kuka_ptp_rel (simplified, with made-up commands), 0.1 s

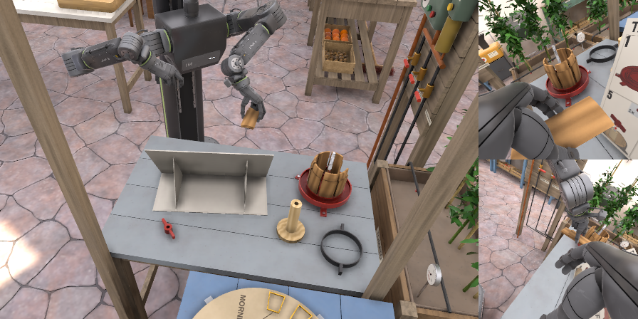R joints 113 84 -84 118 129 -81 -5, 364 -259 1099, -23 18 -96, 62 78 0, 69, tips 12 -2 105, 20 80 105, 5 80 105, -9 33 55, -18 33 50. L joints 119 3 -117 88 80 -74 134, 581 -37 992, 21 -25 -95, -74 -67 1, 44, tips 12 -11 105, 19 -69 106, 5 -67 105, -9 -35 48, -18 -35 43. Torso joints 648. Base. Camera 1468 -710 1837, -59 42 -69, 55 83 3

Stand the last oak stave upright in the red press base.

R: PTP_REL {A1 -0.01, A2 0.01, A3 -0.01, A4 -0.03, A5 0.01, A6 -0.01, A7 -0.05}
R: GRIP(69.6)
L: PTP_REL {A1 -0.02, A2 -0.04, A3 0.00, A4 -0.06, A5 0.01, A6 -0.01, A7 -0.02}
L: GRIP(29.8)
SET_base({forward 0.8, left 0.8, turn_left -0.01})
